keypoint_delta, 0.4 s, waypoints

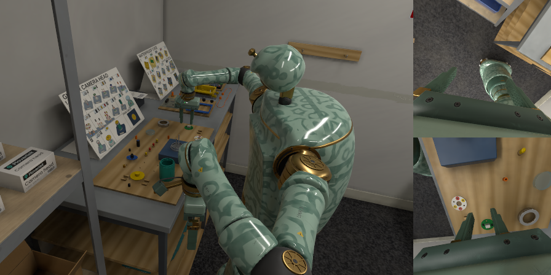R -46 638 1257, 1 100 0, -99 1 14, 37. L 9 565 530, 0 100 0, -1 0 100, 110. Base. Camera 1586, 4 50 87, 100 -8 0

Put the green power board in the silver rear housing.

R512533575495499504507499500 L500500500 B500500500
